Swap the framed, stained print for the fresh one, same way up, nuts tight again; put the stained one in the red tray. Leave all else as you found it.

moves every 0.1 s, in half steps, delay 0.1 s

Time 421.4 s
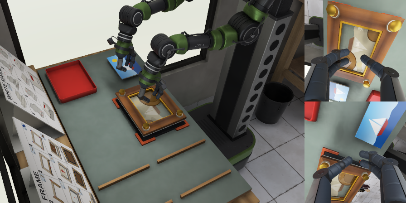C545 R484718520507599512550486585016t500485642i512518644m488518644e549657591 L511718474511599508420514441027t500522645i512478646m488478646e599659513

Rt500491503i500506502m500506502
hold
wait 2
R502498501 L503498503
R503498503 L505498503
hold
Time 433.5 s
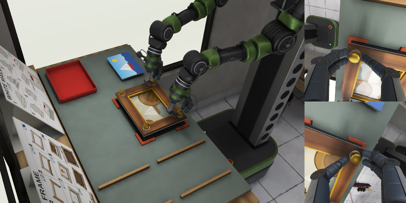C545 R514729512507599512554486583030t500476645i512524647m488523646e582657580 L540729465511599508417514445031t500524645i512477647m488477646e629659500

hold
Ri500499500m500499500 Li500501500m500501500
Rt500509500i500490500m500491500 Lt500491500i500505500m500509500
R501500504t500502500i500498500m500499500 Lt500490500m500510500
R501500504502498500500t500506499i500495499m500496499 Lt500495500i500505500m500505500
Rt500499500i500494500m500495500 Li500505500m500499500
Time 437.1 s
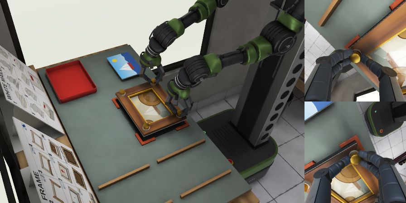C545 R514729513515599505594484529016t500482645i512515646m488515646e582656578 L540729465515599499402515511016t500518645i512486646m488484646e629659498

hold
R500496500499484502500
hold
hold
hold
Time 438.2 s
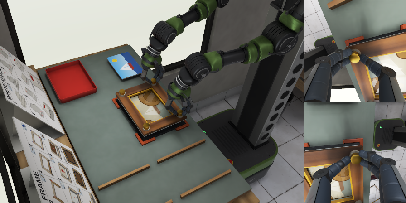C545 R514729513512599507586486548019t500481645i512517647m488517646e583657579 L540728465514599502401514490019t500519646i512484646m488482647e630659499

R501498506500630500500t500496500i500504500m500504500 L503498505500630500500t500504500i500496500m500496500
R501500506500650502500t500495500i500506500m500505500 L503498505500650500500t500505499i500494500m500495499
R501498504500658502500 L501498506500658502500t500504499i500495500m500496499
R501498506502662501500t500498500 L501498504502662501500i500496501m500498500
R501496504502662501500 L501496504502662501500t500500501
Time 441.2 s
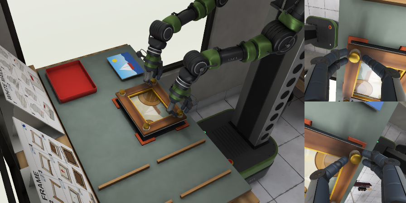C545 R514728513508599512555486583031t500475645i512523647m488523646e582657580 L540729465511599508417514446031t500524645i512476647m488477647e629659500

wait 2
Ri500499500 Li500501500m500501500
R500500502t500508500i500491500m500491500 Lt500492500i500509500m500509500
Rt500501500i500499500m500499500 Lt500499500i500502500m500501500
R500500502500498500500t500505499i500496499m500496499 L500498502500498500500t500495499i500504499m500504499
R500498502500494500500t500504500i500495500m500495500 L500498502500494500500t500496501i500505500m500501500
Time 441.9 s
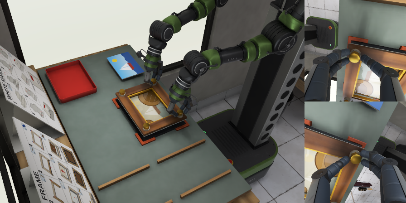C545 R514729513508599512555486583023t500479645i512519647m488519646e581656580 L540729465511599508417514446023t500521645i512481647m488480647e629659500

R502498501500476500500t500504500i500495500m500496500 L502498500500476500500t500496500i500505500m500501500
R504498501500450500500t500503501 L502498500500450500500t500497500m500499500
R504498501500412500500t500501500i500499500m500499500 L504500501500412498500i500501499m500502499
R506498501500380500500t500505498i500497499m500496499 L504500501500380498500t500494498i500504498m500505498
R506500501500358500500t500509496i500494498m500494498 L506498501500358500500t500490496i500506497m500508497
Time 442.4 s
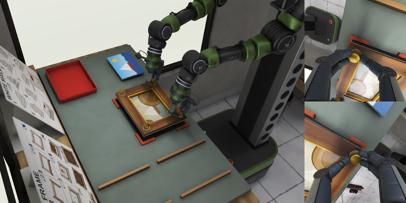C545 R514729513505599514534485593019t500481646i512516647m488517647e580656579 L540729465510599511431514429019t500518645i512484647m488481646e628659500

R507500502498346500500t500511495i500493497m500494497 L506498499498346500500i500506498m500508498
R507498504498342499500t500511496i500492497m500493497 L506496501498342500500t500490496i500506498
R505498505498342499500i500493498m500493498 L504496501498340499500
R505496505499342496500i500494498 L504496501498340499500i500507498
R506496507499342496500 L504496501497342497500
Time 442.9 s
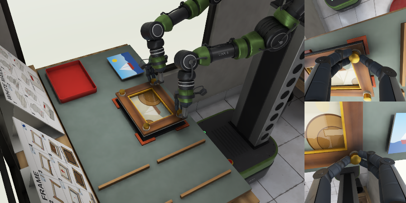C545 R514729513490599512439485578016t500482644i512514646m488516646e573651575 L541729465496599515524516404016t500517644i512485646m488483646e621655500

R504496507500340498500 L503496503499342496500
R504498507501340498500 L503496503499342496500
R502498508501342498500 L503496503501340498500
R502496508504342499500 L503496503501340498500
R500496508504342499500 L503496503501342498500
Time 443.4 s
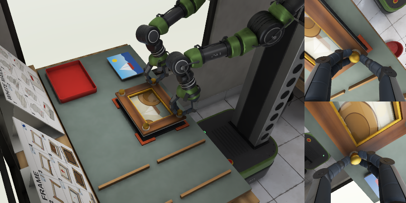C545 R514729513485599496403485483016t500482644i512514646m488516646e566642567 L541729466485599503596515477016t500517644i512485646m488483646e612648495

R500496508502342500500 L502496501501342498500
R498496509502342500500 L500496502502342500500
R498496507502342501500 L500496502502340500500
R497496505503340503500 L500496502504340501500
R497496503503340503500 L500496500504340501500
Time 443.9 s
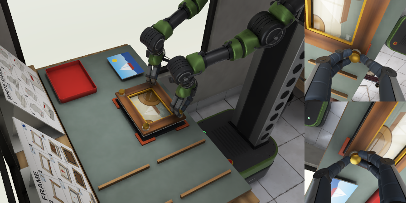C545 R514729514497599485469484406016t500482644i512515646m488516646e568641563 L541729466490599488566516574016t500518645i512485646m488484646e612647492

R499496502503340503500 L500496500504340501500
R498496500502342501500 L500496500502340501500
R498496500502342501500 L502496500502340501500
R498496500501342504500 L502496500503340503500
R500496500501342504500 L501496498501340504500
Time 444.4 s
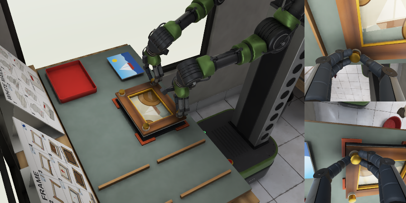C545 R514729513512599490569484430016t500482644i512515646m488516646e577649569 L540729466506599486465516592016t500518645i512486646m488484646e621653493

R502496500499342504500 L501496498501340504500
R502496500499344502500 L501496498499344504500
R502498500499352502500 L501496498499350504500i500504499m500504499
R502498500499390504500 L502496500499390504500
L500496500499434504500
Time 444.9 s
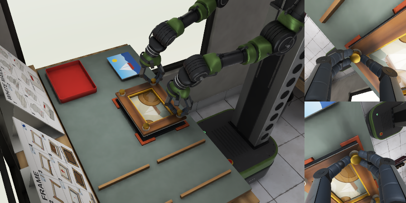C545 R514729513515599505595484527016t500482644i512515646m488516646e582656577 L540728465516599498402516513016t500518645i512486646m488484646e628658498

R500496500499472502500 L500496500499472504500
Rm500492497
hold
hold
L502498501t500493498i500503498m500504498
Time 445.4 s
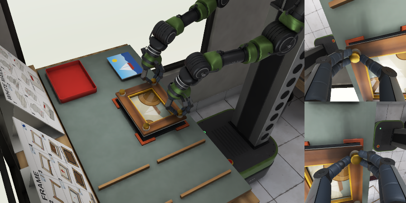C545 R514728513511599508584486553016t500483644i512515646m488517647e583657579 L540728465514599502402514485016t500517645i512485647m488483646e630659499

Rt500507498i500494498m500493497 Lt500495499i500503499m500503499
R502498501500506500500t500503499i500498499m500497499 L502498501500504500500t500498500i500501500m500501500
R502498501500516500500t500499500i500501500m500501500 L502496501500516500500t500501500i500500501m500499500
R503498503500552500500t500498500i500502500m500502500 L503498503500552500500t500502499i500498500m500498500
R501498506500596498500t500497500i500503500m500503500 L503498505500596500500t500503500i500497500m500497500
R501498506500630500500t500496500i500504500m500504500 L503498505500630500500t500504499i500496499m500496500
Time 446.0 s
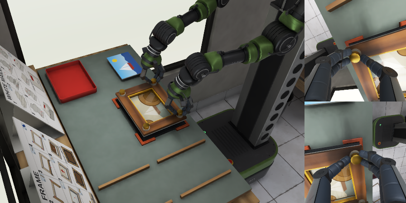C545 R514728513513599506591486539020t500481645i512517646m488519647e583656578 L540728465514599500401514500021t500520645i512483647m488482646e630659499

R501498506500650500500t500495500i500506500m500505500 L503498505500650500500t500505500i500493500m500496500
R501498504500658502500 L501498504500658502500t500505500i500495500m500497500
R499498506501662504500m500502500 L501498504502662501500m500498500
R499496504503662503500t500499501 L501496504502662501500t500500501
R501496504502664501500 L503496503502662501500i500499500
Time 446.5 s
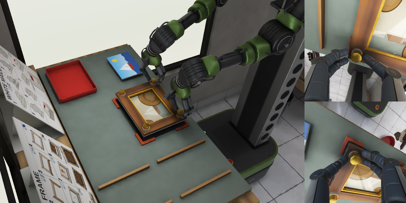C545 R514729513513599491580484443031t500475645i512523646m488523647e579652572 L541729465508599487449516585032t500526645i512477647m488477647e624655494

R503496505502662501500 L503496505504664501500
R505496505502662500500 L505496505504664499500t500499500
R505496505502662500500 L505496505501662498500
R505496505502662500500 L507496502501662498500
R505496505503662497500 L505496503501662498500
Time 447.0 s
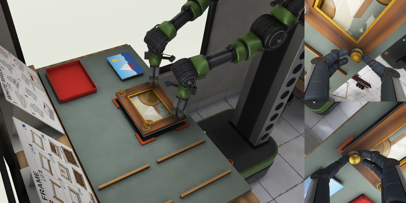C545 R514729513497599485484484403031t500475646i512523646m488523647e571643564 L541728465492599487554515583031t500525646i512476647m488477647e614648491

R505496505501662498500 L504496501501662498500
R505496505501664498500 L504496501501662498500
R505496503501664498500 L504496501500662498500
R506496501500664498500 L506496501500662498500
R506496501500662498500 L504498499498664499500
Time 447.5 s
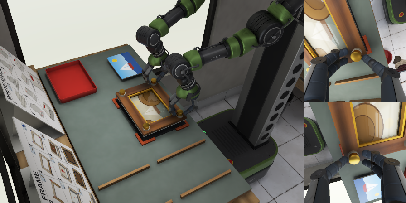C545 R514729513485599496405485472031t500475646i512523646m488523647e566640565 L541728465485599502598516488031t500525646i512476647m488477647e611646494

R506496501500662498500 L504498499498664499500
R504496499500662498500 L504498499497664497500
R502498500498664499500 L502498500498662499500
R502498500498664499500 L500496498498662499500
R502498500498662499500 L500498498498662500500
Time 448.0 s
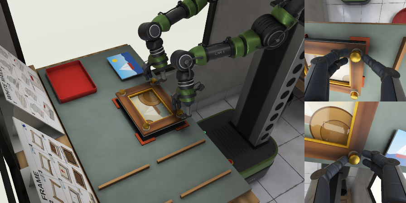C545 R514729513491599513442484580031t500475646i512523646m488523647e573651575 L540728465497599515522516404031t500525646i512476647m488477647e620654499

R502498500496662499500 L500498498496662501500
R502498500496658501500 L500498500497660503500
R501498498496654501500 L500498500497654503500
R499496496497622503500 L500496498497622503500
R499498496497576503500 L500498498497576503500
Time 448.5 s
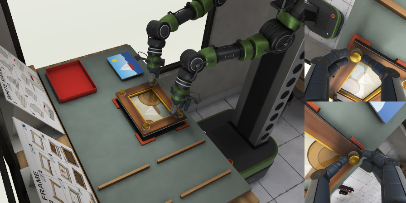C545 R514729514505599515534485593031t500475646i512523646m488523647e580656579 L541728466511599511432516428031t500525646i512476647m488477647e627658500

hold
L500498500
R502498501
R502498501500502500500
hold
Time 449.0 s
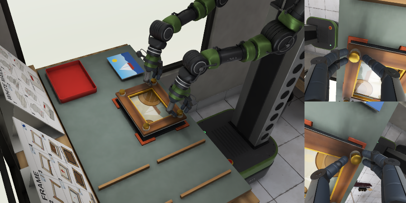C545 R514728513507599512555486583031t500475646i512523646m488523647e582657580 L540728465512599507417514446031t500525646i512476647m488477647e629659500

hold
R502498501t500502500i500499500m500499500 Lt500499500i500501500m500501500
Rt500506500i500491500m500491500 L502500501t500490500i500510500m500509500
Ri500490500m500490500 Lt500497499i500502499m500502499
R502500501500498500500t500506500i500495500m500495500 Lt500494498i500505499m500505499
R502500501500494500500t500506500i500495500m500499500 L502498501502496501500t500495500i500505500m500501500
R502498501500474500500t500503499i500498499m500497499 L502498501500476502500t500496500i500503500m500502500
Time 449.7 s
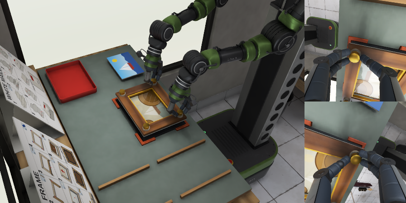C545 R514728513507599512555486583019t500481646i512516647m488517647e582657580 L540728465512599507417514446021t500519645i512481646m488481646e629659500

R502498501500450500500t500506497i500495498m500493497 L504498499500450500500t500494499i500504499m500505499
R504498501500412498500t500507496i500494497m500491497 L504500501500412500500t500493497i500505498m500507498
R506498501500380498500t500507497i500495498m500493498 L506500501500380500500t500492497i500505498
R506498501500358500500t500508497i500495498 L506498501500356500500t500491496i500506498m500507498
R506496501498346500500t500510497i500495499m500493498 L506498501498346500500t500490496i500507498m500507498
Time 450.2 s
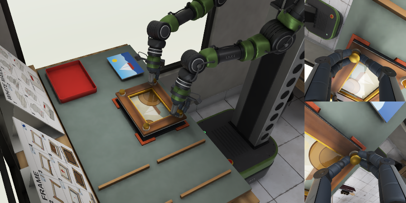C545 R514729513501599515508485598016t500482645i512514646m488515646e578655578 L541729465507599513453515413017t500517645i512484646m488483646e626658501

R507496502498342499500t500511496i500494498 L506496501498342499500t500489496m500508498
R507496502497342497500m500492497 L504496501498342499500
R505496505497342497500 L504496501498342499500
R505496505499342496500t500511496 L505496503498342499500
R504496507500342498500 L503496503500342498500
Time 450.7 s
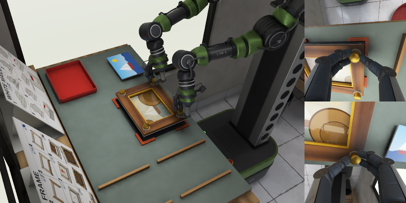C545 R514729513488599510424485563015t500482645i512514646m488515646e571649574 L541729465493599513544515412016t500517645i512484646m488483646e619653499

R504496507500342498500 L503496503500340498500
R504496507501342498500 L503496503501340498500
R502496508501342498500 L503496503501342496500
R502496508502342500500 L503496503501342498500
R500496508502342500500 L501496504501342498500
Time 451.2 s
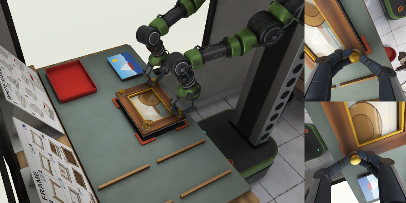C545 R514729513486599494409485462015t500482645i512514646m488515646e566640565 L541729466485599499599515498016t500517645i512484646m488484646e611647494

R500496508502342500500 L501496504502340500500
R498496507502342500500 L500496502504340499500
R497496505502342501500 L500496502504340501500
R497496503502342501500 L500496500504340501500
R497496503503340503500 L500496500502340501500
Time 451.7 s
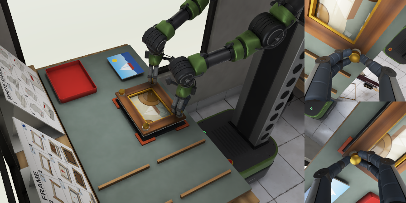C545 R514729514499599484490484402015t500482645i512514646m488516646e570642564 L541728466493599486548515586016t500517645i512484646m488484646e613648491

R496494501501340504500 L500496498502340501500
R498496500501342504500 L500496498502340501500
R498496499501342504500 L500496498503340503500
R500496498501342504500 L500496498501340504500
R500494498500342502500 L501496498501340504500
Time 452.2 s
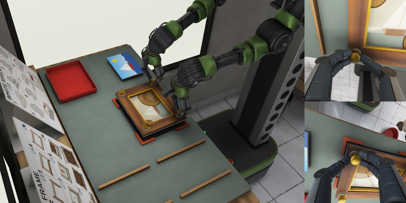C545 R514729513513599492583484446015t500483645i512515646m488516646e578651571 L540728466510599487446516583016t500518645i512485646m488485646e622654494

R501494498499344502500 L501496498501344504500
R501496498499352502500 L501496498499350504500
R501496498497390505500 L501496498499390504500i500505499m500505498
R502496500497436505500 L502496500499434504500
Rt500508498m500492498 L502496500499472504500
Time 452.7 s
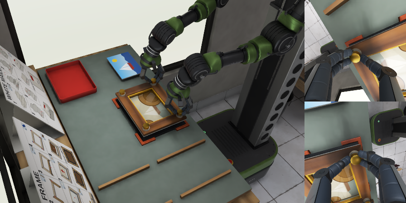C545 R514729513513599507587485546015t500483645i512514646m488516646e583656578 L540728465515599502401515493016t500518645i512485646m488484646e629659499

Rt500509497i500493498m500491497
Rt500510497
R500496502500498500500
hold
hold
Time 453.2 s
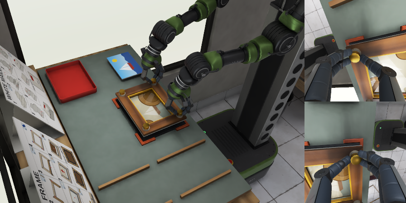C545 R514728513512599507584486553015t500483645i512514646m488516647e583657579 L540728465514599503402514485016t500517645i512485647m488484646e630659499

R502496501
Rt500508497i500494498m500492498 Lt500491496i500505498m500505498
R502496501500506500500t500503499i500498499m500497499 L502498501498506500500t500496499i500502499m500502499
R502496501500516500500t500499500i500501500m500501500 L502498501498516500500t500501500i500499500m500499500
R503496503500554500500t500498500i500502500m500502500 L503498503500554500500t500502500i500498500m500498500
R501498504500596500500t500497500i500503500m500503500 L503498503500596500500t500503500i500497500m500497500
R501498506500630500500t500496500i500504500m500504500 L503498503500630500500t500504500i500496500m500496500
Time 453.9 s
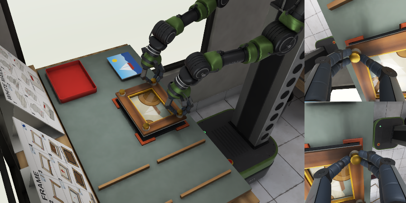C545 R514728513513599506588486545019t500481645i512516646m488518647e583656578 L540728465514599501401514494019t500519645i512483647m488483646e630659499

R501498506500650502500t500495500i500507500m500505500 L503498503500650502500t500505500i500494500m500495500
R501498504500658502500t500495500 L501498506502658501500t500504500i500495500
R499498504500662502500t500498500 L501496506502662501500
R499496504502662501500 L501496504502662501500t500501500
R501496506502662501500 L501496504502662501500t500499500m500499500
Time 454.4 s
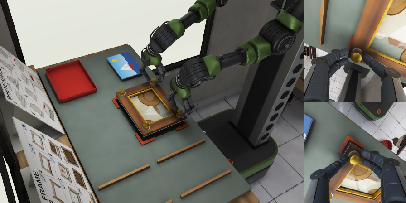C545 R514728513514599492586484452031t500475646i512523646m488523647e579652572 L541728466510599488440515579031t500526646i512477647m488477646e624655494

R503496505502662501500 L503496503502662500500
R503496505502664501500 L505496505504664499500
R505496505504664499500 L505496505504664499500
R505496505504662499500 L505496505501662498500
R505496505503662497500 L505496503501662498500
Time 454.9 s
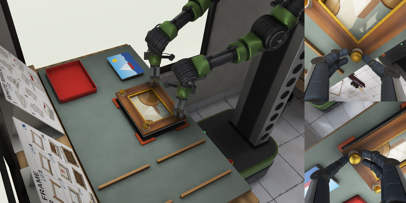C545 R514728513499599484494484401031t500475646i512523646m488523647e571643564 L541728465493599486545515588031t500525646i512477647m488477646e614648491

R507496504501662498500 L506496501501662498500
R505496505501662498500 L506496501501662498500
R505496503501662498500 L506496501500662498500
R504496501500662498500 L504496499500662498500
R506496501500664498500 L504498499498664499500
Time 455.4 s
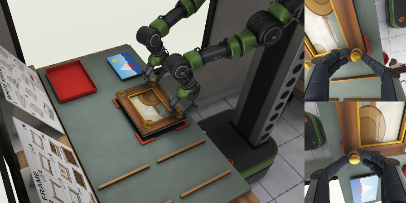C545 R514728513486599494409485461031t500475646i512523646m488523647e566640565 L541728465485599500599515499031t500525646i512477647m488477646e611647494

R506498501500664498500 L502498500498664499500
R504498499500664498500 L504498499498664499500
R504498499498662499500 L502498500498662499500
R504496499498662499500 L501496498496662499500
R502496500498662499500 L500498498496662501500
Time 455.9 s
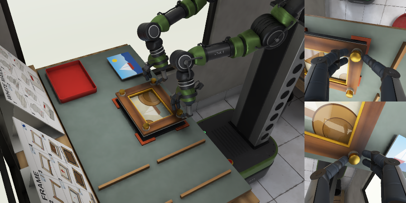C545 R514728513488599510426484565031t500475646i512523646m488523647e571649574 L540728465493599514542516411031t500525646i512477647m488477646e618653499

R502496500498662500500 L500498500496662501500
R501498498498658500500 L500498500498660500500
R500498498496654501500 L500498500499654502500
R499498496497622503500 L498496499497622505500
R499498496497576503500 L499496496497576505500
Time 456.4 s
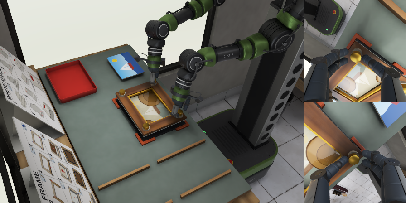C545 R514728513505599515533484593031t500475646i512523646m488523647e581656579 L541728466511599512432516428031t500525646i512477647m488477646e628659500

hold
R502498500498514500500
L502500501
hold
hold
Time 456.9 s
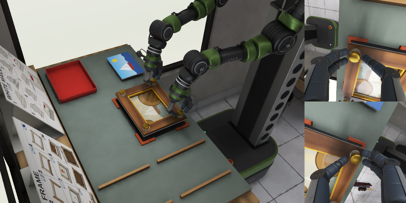C545 R514728513508599512555486583031t500475646i512523646m488523647e581656580 L540728465511599508417514446031t500525646i512477647m488477646e629659500

Rt500501500m500498500 Lt500499500i500501500
Rt500509500i500491500m500494500 Lt500491500i500505500m500509500
Rt500511500i500490500 Lt500490500m500510500
Rt500505500i500495500m500494500 Lt500495500i500505500m500505500
R503500503500494500500t500500499i500495500m500494500 L500498502500496498500t500500499i500505500m500501500
R503500503500476500500t500504498i500498499m500497499 L502500501500476498500i500505500
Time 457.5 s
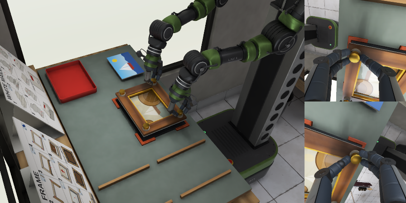C545 R514728513508599512555486583019t500482646i512517647m488518647e581656580 L540728465511599508417514446020t500518646i512481647m488482647e629659500

R503500503500450500500t500509497i500495498m500495498 L502500501500450500500t500496499i500501499m500503499
R504500501500412500500t500512496i500494497m500495497 L504498501500412500500t500492498i500503498m500506498
R504498501500378500500t500510497i500496498m500496498 L504498501500378500500t500490497i500503498m500507497
R507498502500356500500t500511496i500495498m500496498 L506498501498356500500i500504499m500506498
R507498502498346500500t500511496m500494498 L504496499498346500500m500506498
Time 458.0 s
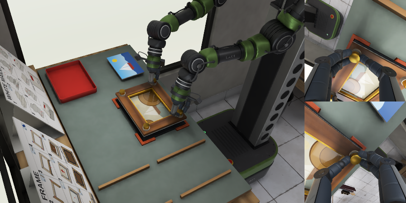C545 R514728513501599515509485598016t500482645i512515646m488516646e578655579 L541728465507599514453515413017t500517645i512484646m488483646e626658501

R507498504498342499500t500512496i500494498 L504496501498344500500t500491497i500504499m500507498
R505498505498342499500 L504496501498342499500t500490497i500505498m500508498
R505498505499340496500 L504496501498342499500i500506498
R504498507499340496500 L502496501498342499500m500509497
R504496507499340496500 L503496503498342499500
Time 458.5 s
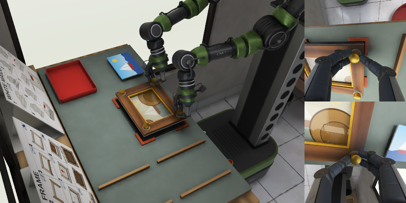C545 R515728513488599510424484563016t500483645i512515646m488516646e572649574 L541728465493599514545516412016t500516645i512484646m488483647e618653499

R502496508501342498500 L503496503500342498500i500507498
R502496508501342498500 L500496502500342498500
R502498508501342498500 L500496502501342498500
R500498508502340500500 L500496502501340498500
R499498506504340499500 L500496502502340500500
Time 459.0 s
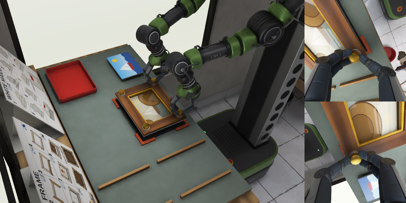C545 R514728513486599493408485463016t500483645i512515646m488516646e566641566 L541728466485599500599515498016t500516645i512484646m488483646e611647494

R498496507504340501500 L499498502502340500500
R497496505504342501500 L499498502502340501500
R497496505502342501500 L498498500502340501500
R497498503502342501500 L500498500502340501500
R499498502502340501500 L498498500502340501500
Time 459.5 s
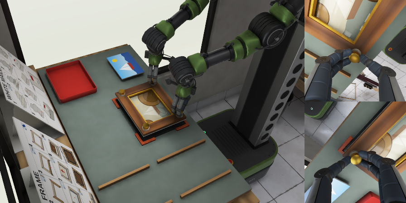C545 R514728514501599485501485401016t500483645i512516646m488516646e571644565 L541728466495599485539515591016t500517645i512485646m488484646e615649491

R498498500503340503500 L500498500503340503500
R498498500501340504500 L500498500503340503500
R500498500501342504500 L500498498501340504500
R502498500501342504500 L500498498501340504500
R502496500500342502500 L500498498501340504500
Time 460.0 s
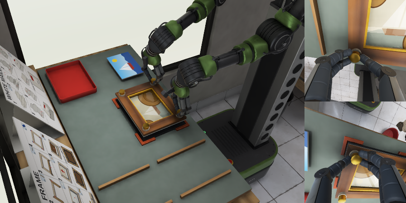C545 R514728513513599492583485446016t500484645i512516646m488517646e578651571 L540728466510599487446516583016t500518645i512485646m488484646e622654494

R502496500499344502500 L501496498499342506500t500488496i500505498m500506498
R504494499499352502500 L501496498499350506500
R502490500497390505500 L500492498498390507500
R502488500 L500488498497436505500
L500488500
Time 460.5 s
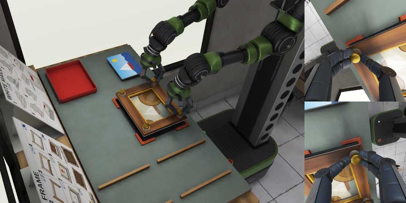C545 R514728513513599507589485542016t500484645i512516646m488517646e583656578 L540728466516599501401516497016t500518645i512485646m488484646e629659498

Rt500509496i500492497m500492497 L500492500499490502500t500491496i500504498
R500496500 Lt500493497m500506498
Lt500494498
hold
Li500505499
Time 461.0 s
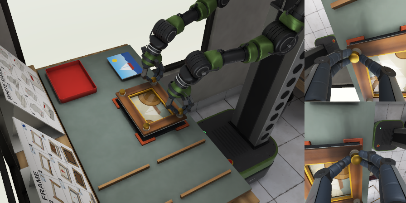C545 R514727513511599507584486553016t500484645i512516646m488517646e583657579 L540727465514599502402514485016t500516645i512484646m488483647e630659499

hold
hold
R500490508 L505488495
R493482520500502502500 L510482483500500502500
R475482551497508505500 L527482452499502506500
